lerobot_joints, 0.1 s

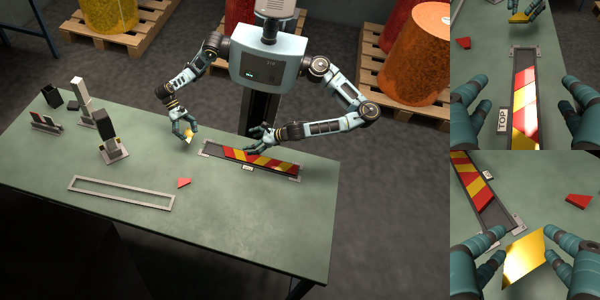R joints -21 24 26 128 -103 86 -145, 383 -248 91, 40 66 -63, 85 -52 0, 44, tips 19 -30 131, 19 30 131, -19 33 131, -19 -33 131. L joints 62 64 -80 127 -76 41 -133, 366 41 136, 1 -79 -61, -100 -1 0, 89, tips 19 53 131, 19 -53 131, -19 -53 131, -19 53 131. Torso joints 641. Base. Camera 1286 153 1297, -58 -14 -80, -30 95 5
{"right_j1.pos": -21.0, "right_j2.pos": 24.2, "right_j3.pos": 25.8, "right_j4.pos": 127.9, "right_j5.pos": -103.3, "right_j6.pos": 85.6, "right_j7.pos": -144.7, "right_grip.pos": 40, "right_thumb_x.pos": 18.6, "right_thumb_y.pos": -30.1, "right_thumb_z.pos": 130.6, "right_index_x.pos": 18.6, "right_index_y.pos": 30.4, "right_index_z.pos": 131.1, "right_middle_x.pos": -18.6, "right_middle_y.pos": 33.3, "right_middle_z.pos": 131.3, "right_ring_x.pos": -18.6, "right_ring_y.pos": -32.8, "right_ring_z.pos": 131.3, "left_j1.pos": 62.3, "left_j2.pos": 64.4, "left_j3.pos": -80.3, "left_j4.pos": 127.4, "left_j5.pos": -76.2, "left_j6.pos": 40.5, "left_j7.pos": -132.9, "left_grip.pos": 80, "left_thumb_x.pos": 18.6, "left_thumb_y.pos": 52.6, "left_thumb_z.pos": 130.9, "left_index_x.pos": 18.6, "left_index_y.pos": -53.1, "left_index_z.pos": 131.2, "left_middle_x.pos": -18.6, "left_middle_y.pos": -53.0, "left_middle_z.pos": 131.5, "left_ring_x.pos": -18.6, "left_ring_y.pos": 52.9, "left_ring_z.pos": 131.1, "t1.pos": 641.2, "forward.pos": 0.0, "left.pos": 0.0, "turn_left.pos": 0.0}

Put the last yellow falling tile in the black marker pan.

{"right_j1.pos": -16.3, "right_j2.pos": 26.5, "right_j3.pos": 15.2, "right_j4.pos": 126.6, "right_j5.pos": -102.7, "right_j6.pos": 87.0, "right_j7.pos": -147.8, "right_grip.pos": 40, "right_thumb_x.pos": 18.6, "right_thumb_y.pos": -30.3, "right_thumb_z.pos": 130.7, "right_index_x.pos": 18.6, "right_index_y.pos": 30.7, "right_index_z.pos": 131.1, "right_middle_x.pos": -18.6, "right_middle_y.pos": 17.8, "right_middle_z.pos": 128.4, "right_ring_x.pos": -18.6, "right_ring_y.pos": -18.7, "right_ring_z.pos": 128.5, "left_j1.pos": 62.3, "left_j2.pos": 64.4, "left_j3.pos": -80.3, "left_j4.pos": 127.3, "left_j5.pos": -76.1, "left_j6.pos": 40.5, "left_j7.pos": -133.1, "left_grip.pos": 80, "left_thumb_x.pos": 18.6, "left_thumb_y.pos": 52.8, "left_thumb_z.pos": 130.9, "left_index_x.pos": 18.6, "left_index_y.pos": -53.4, "left_index_z.pos": 131.2, "left_middle_x.pos": -18.6, "left_middle_y.pos": -53.2, "left_middle_z.pos": 131.4, "left_ring_x.pos": -18.6, "left_ring_y.pos": 52.6, "left_ring_z.pos": 130.9, "t1.pos": 641.3, "forward.pos": 0.0, "left.pos": 0.0, "turn_left.pos": 0.0}
